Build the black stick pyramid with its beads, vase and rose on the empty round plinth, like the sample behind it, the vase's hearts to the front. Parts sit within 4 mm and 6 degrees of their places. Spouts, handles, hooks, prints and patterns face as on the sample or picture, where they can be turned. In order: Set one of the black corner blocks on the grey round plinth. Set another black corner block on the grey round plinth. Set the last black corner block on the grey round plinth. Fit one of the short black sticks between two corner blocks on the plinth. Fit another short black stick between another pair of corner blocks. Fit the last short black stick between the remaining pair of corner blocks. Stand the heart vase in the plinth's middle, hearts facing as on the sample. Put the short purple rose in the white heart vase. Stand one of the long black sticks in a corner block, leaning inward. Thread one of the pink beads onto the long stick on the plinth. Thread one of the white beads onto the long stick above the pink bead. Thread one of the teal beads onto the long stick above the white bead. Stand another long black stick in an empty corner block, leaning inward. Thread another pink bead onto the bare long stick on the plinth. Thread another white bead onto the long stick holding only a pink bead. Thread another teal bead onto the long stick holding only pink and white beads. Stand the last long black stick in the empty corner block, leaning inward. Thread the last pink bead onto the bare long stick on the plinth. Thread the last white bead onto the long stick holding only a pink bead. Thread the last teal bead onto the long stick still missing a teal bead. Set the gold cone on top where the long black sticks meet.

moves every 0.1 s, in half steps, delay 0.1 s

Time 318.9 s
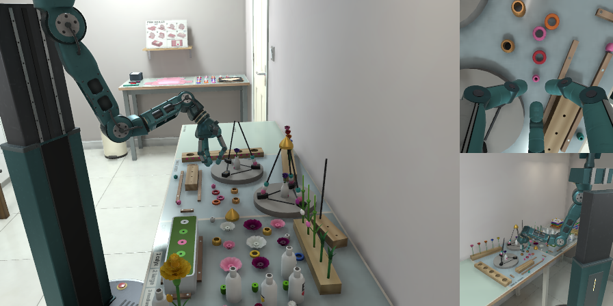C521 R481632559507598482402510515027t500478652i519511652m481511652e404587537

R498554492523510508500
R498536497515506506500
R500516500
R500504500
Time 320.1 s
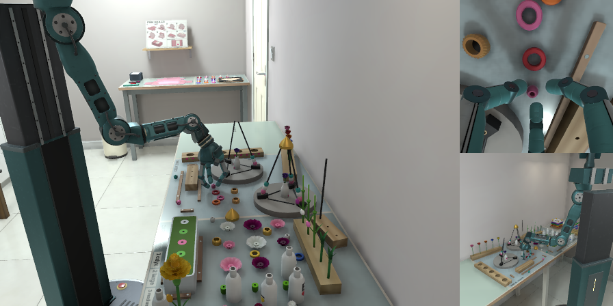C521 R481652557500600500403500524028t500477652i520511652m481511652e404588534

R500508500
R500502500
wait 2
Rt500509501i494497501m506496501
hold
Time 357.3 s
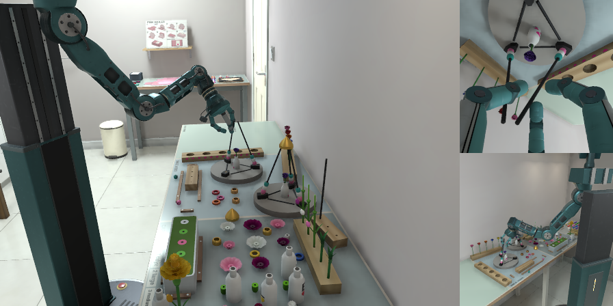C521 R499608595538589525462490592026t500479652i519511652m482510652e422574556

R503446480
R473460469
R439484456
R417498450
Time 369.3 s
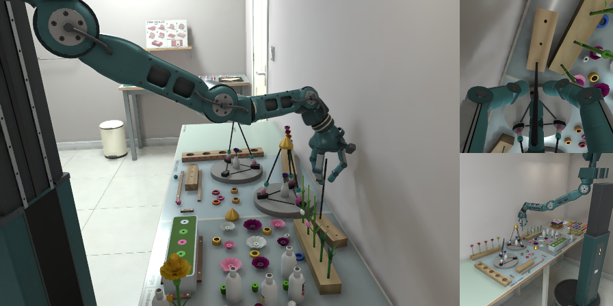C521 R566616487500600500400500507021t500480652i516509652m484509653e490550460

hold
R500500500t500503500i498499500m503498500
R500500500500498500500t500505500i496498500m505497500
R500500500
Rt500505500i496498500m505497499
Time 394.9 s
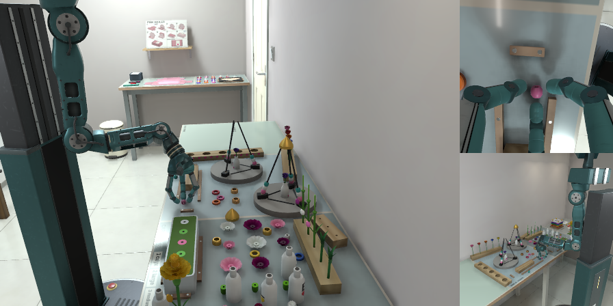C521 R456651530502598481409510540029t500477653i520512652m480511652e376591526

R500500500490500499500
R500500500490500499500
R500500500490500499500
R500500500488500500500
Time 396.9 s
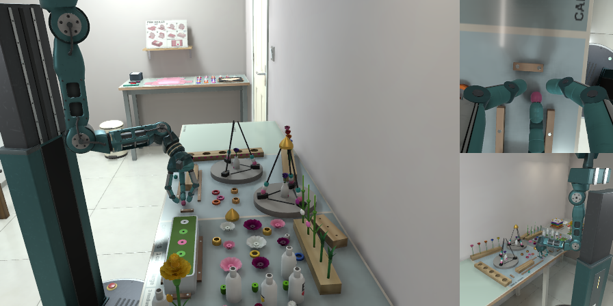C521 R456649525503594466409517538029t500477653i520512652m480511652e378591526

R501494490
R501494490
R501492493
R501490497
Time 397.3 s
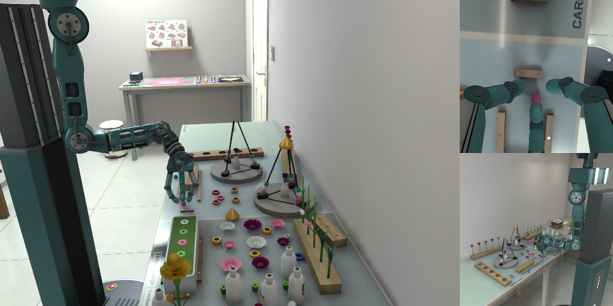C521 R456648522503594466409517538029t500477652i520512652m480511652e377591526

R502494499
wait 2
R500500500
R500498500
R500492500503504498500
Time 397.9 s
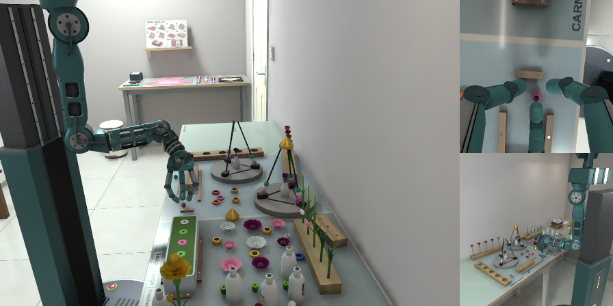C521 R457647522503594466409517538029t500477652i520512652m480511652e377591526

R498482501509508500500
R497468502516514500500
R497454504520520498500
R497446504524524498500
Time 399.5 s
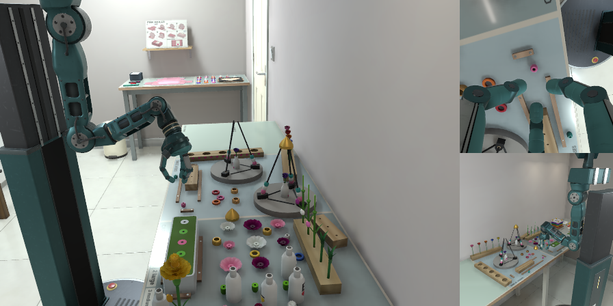C521 R455630524500600500426500567029t500477653i520512652m480511652e379591528

R499568498500480500500
R499568498500482500500
R500562500500490500500
R500554500
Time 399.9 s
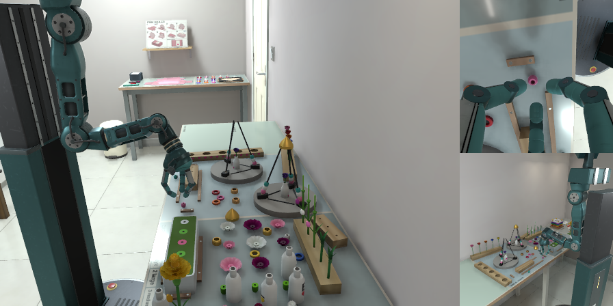C521 R455644524500600500418500557029t500477653i520512652m480511652e375591528

R500538500
R500524500
R500512500
hold
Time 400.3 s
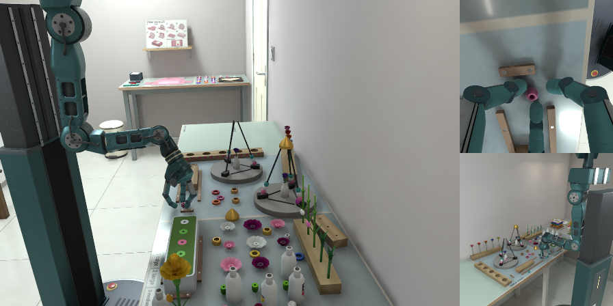C521 R455653524499600500417500556029t500477653i520512652m480511652e375591528

hold
Rt500507500i494497501m506496501
Rt500509500
Rt500510500i494497501m506496501
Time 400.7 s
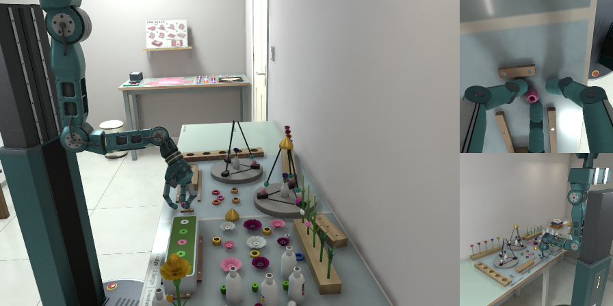C521 R455654524500600500417500556024t500480653i518511653m482510653e375591528

Rt500505500i494497501m507496500
Rt500501500i494497500m508496499
Ri494496500m509495497
Ri492496499m509495495
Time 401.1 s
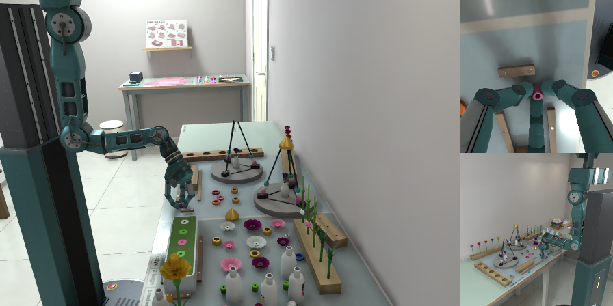C521 R455653524500600500417500556013t500486653i514508655m488507654e375591528

Rt500501498m506497496
Rt500503497m502499497
hold
hold
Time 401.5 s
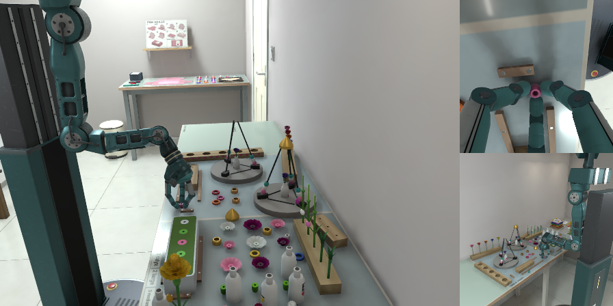C521 R455653524499600500417500556012t500483653i512507656m490506652e375591528

hold
Rt500502501i496497499m499501501
Rt500501500i498499499m500500501
R503504501t500499500i501500500m499500500
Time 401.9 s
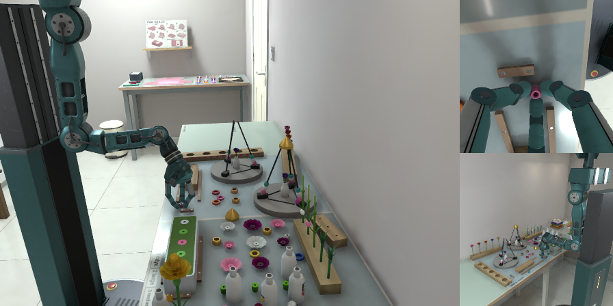C521 R455653524499600500417500556013t500483653i512507656m488507652e375591528

Rt500499499i501501500m500500499
Rt500498499i502501500m499500499
Rt500497500i503502500m498501500
Rt500494500i506504499m495503500
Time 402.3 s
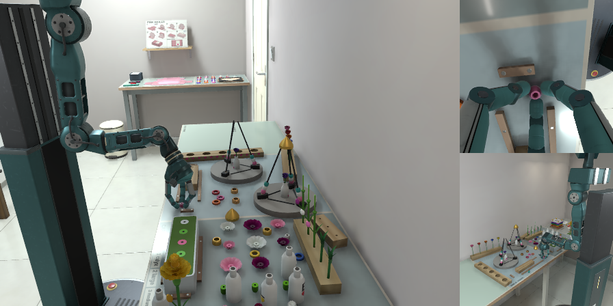C521 R455653524499600500417500556015t500482652i513508655m487507652e375591528

Rt500495500i510506498m495503500
Rt500498500i510506497
Rt500501500
Ri500500499
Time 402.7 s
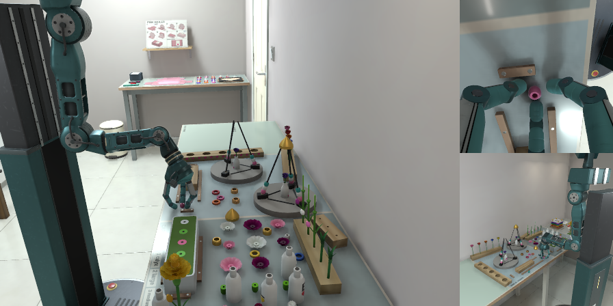C521 R455653524500600500417500556029t500477652i521512652m483510652e375591528

Ri497498500
R500498500i496498501
Rm499500500
hold
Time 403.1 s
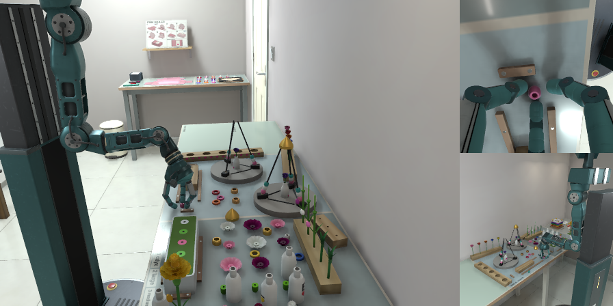C521 R455653524500600500417500556027t500478652i520511652m482510652e375591528

hold
R498500497
R495498491
hold
hold
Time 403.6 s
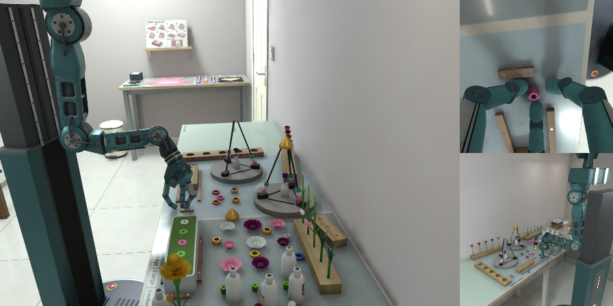C521 R454653523500600500417500556027t500478652i519511653m481511652e374590528

R500500500
hold
Rt500508500i494496500m506496500
hold
Ri494497500
Ri493496500
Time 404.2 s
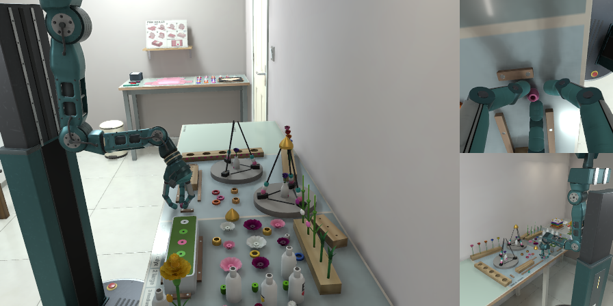C521 R454653523500600500417500556018t500484652i516509653m485509652e374590528

Ri493496499m502499500
Ri494496500m503498500
Rt500502500i492496499m505497500
Rt500503499i491495497m507496498
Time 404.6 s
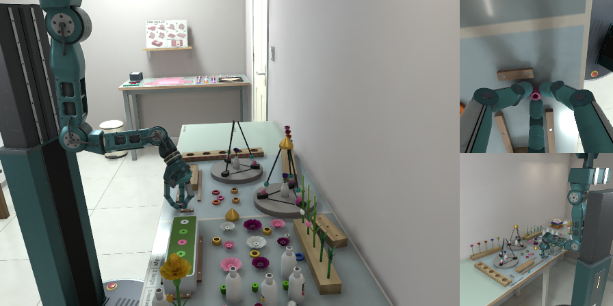C521 R454653523500600500417500556013t500485653i511507654m486508653e374590528

Rt500505499i489494495m508495497
Rt500506498i492495495m509495495
hold
hold
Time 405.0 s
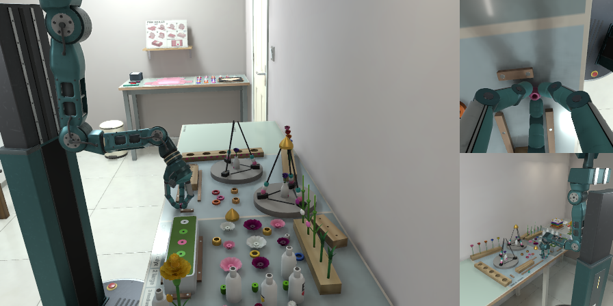C521 R454653523500600500417500556011t500485653i510506655m487508654e374590528

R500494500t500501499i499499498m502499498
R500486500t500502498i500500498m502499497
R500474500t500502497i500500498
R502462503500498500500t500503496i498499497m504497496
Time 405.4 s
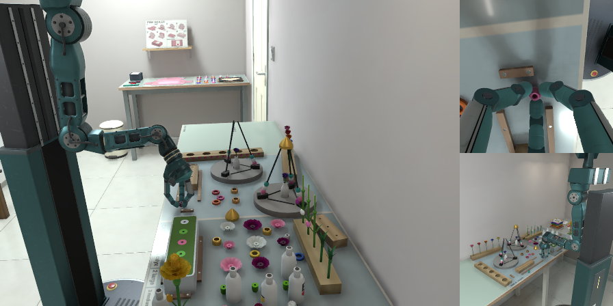C521 R454651523500600500417500556013t500485653i511506654m486508653e374590528

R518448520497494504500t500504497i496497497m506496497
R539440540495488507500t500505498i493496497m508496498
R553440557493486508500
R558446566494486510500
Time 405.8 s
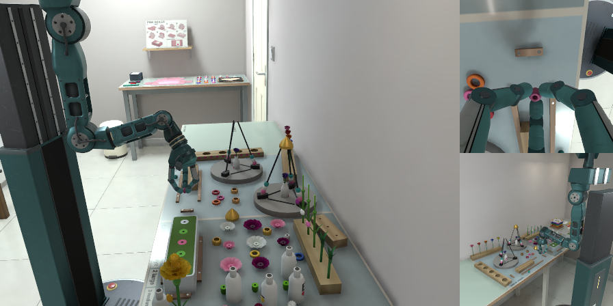C521 R459639529497600497414499551012t500485651i511506652m486508653e380591528

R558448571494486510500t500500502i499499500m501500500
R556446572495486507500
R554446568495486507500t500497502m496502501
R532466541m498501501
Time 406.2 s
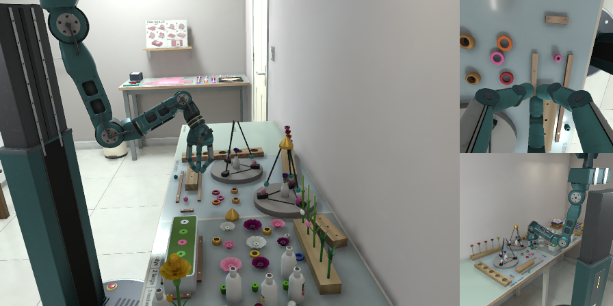C521 R472627544491599492409495541006t500487653i508504652m490506652e399590534

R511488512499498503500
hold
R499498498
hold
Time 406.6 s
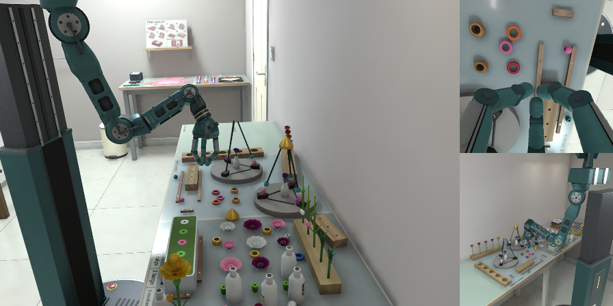C521 R475625547489599490408494539008t500486652i508505652m488507653e406588537

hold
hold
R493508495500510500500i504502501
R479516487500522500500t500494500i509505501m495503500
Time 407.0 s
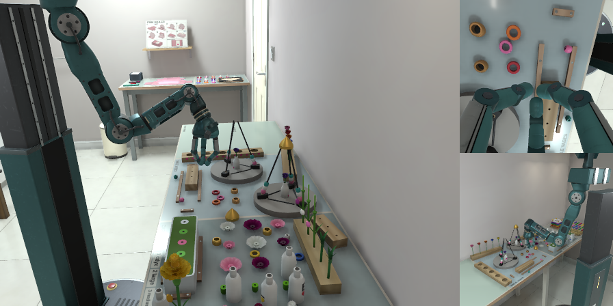C521 R474625547489599491409494540008t500486652i508505652m488507653e406588537

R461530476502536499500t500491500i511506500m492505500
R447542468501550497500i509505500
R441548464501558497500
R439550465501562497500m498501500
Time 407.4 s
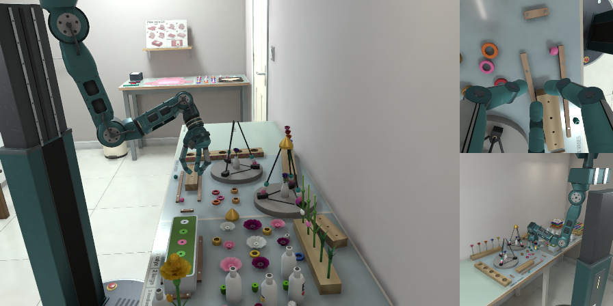C521 R465632542488599495425494566026t500478652i518511652m481511653e400589535

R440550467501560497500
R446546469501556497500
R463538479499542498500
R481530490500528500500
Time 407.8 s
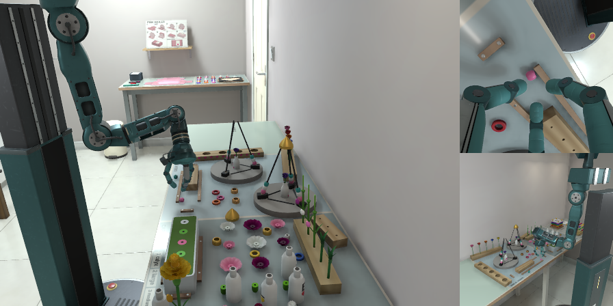C521 R453642535490599501460495591029t500477652i520511653m480511653e390591531

R494518497500514500500
hold
hold
hold
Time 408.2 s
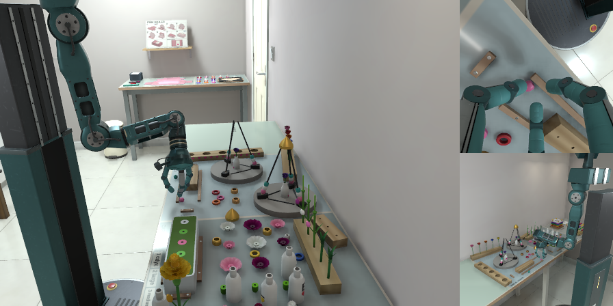C521 R452646534490599502468495595029t500477652i520511653m480511653e389591530

R497510499
R496524497
R495530496
R496528497
R498520497
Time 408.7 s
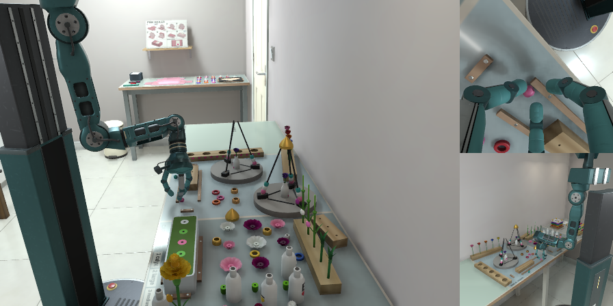C521 R451650534490599502468495595029t500477652i520511653m480511653e388591530

R498510492
R499504489
R499502489
R499500489
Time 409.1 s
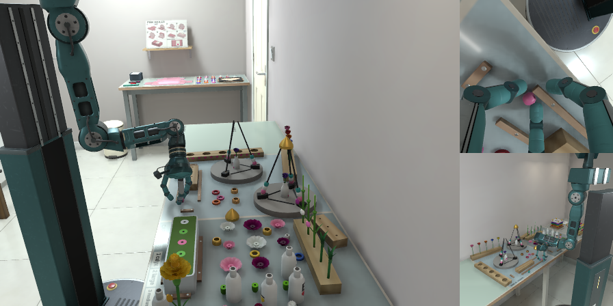C521 R451653532490599502468495595029t500477652i520511653m480511653e387591530

R498500488
R500500488
R500498488
R499498489
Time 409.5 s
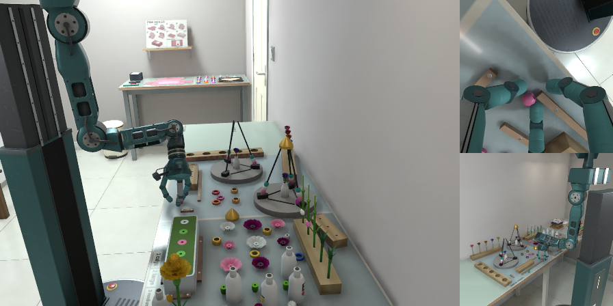C521 R450653530490599502468495595029t500477652i520511653m480511653e387591529

R499500489
R500500491
R498500492
R500500496
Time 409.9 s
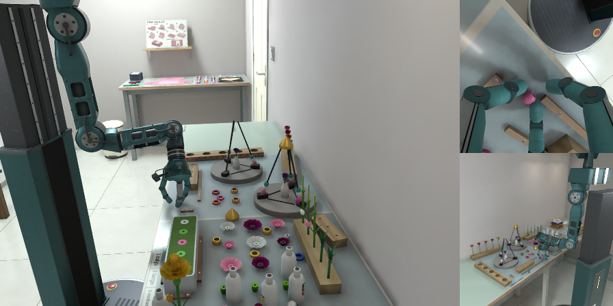C521 R450653528490599502468495595029t500477652i520511653m480511653e386591529

hold
hold
hold
hold
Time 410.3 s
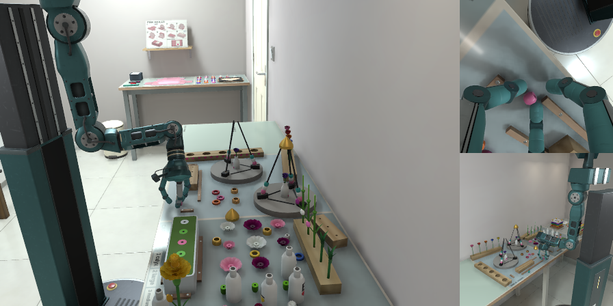C521 R450653527490599502468495595029t500477652i520511653m480511653e386591529

R501498502501500497500
R505496504500500496500
R504498503499500494500
R503498501498500492500
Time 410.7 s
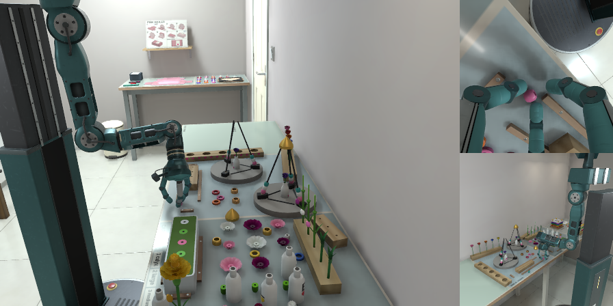C521 R451652528492600502468496595029t500477652i520511653m480511653e385591529

R500498500499500489500
R502498499499500489500
R502500499497498490500
R500500500497500490500
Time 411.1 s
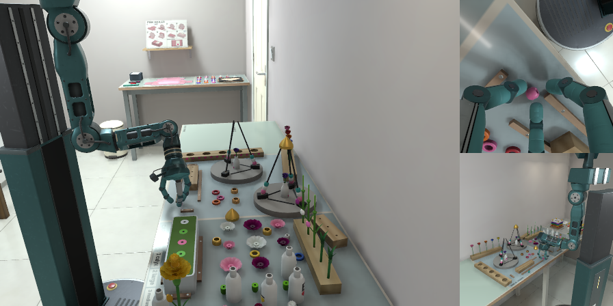C521 R451652527499600500468500595029t500477652i520511653m480511653e382591528

R500500500499500489500
R503500501499500489500
R502500499499500489500
R502500499499500489500
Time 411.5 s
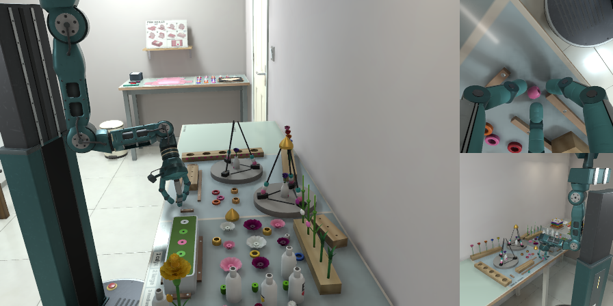C521 R452652527507600499468504595029t500477652i520511653m480511653e379591527

R500500500499500489500
R500500500497498490500
R502500499497498490500
R502500499500500491500
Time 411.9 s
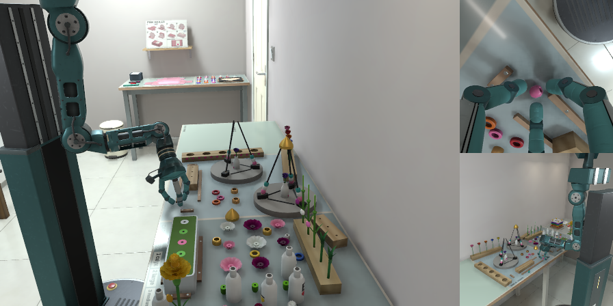C521 R452652527515599497467508594029t500477652i520511653m480511653e375591526

R500500500500500491500
R501498502499500489500
R503498501499500489500
R502500499497500490500
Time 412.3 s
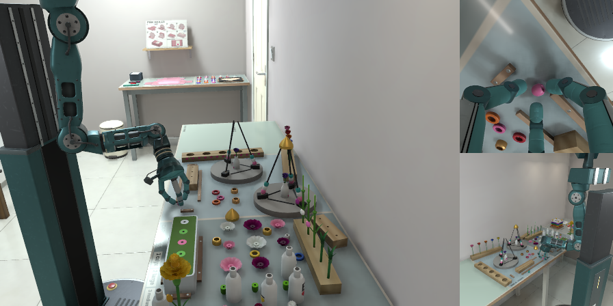C521 R453651527522597496468511594029t500477652i520511653m480511653e372590525

R500502500498500492500
R500500500498500492500
hold
hold
